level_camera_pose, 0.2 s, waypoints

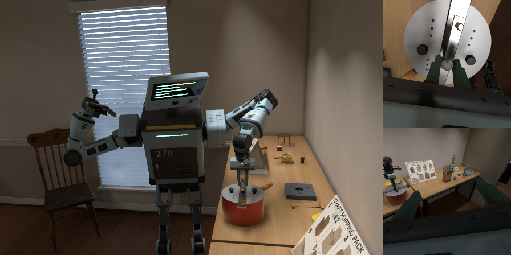R -458 313 1488, 57 7 -82, -75 -35 -56, 110. L 209 658 1335, 0 100 -2, -98 0 18, 23. Base. Camera 838, -1 27 96, 100 5 0
R386578622557507418425465444110 L552664584500600498402500518023 B500500500

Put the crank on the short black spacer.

L552666584500600498402500518000
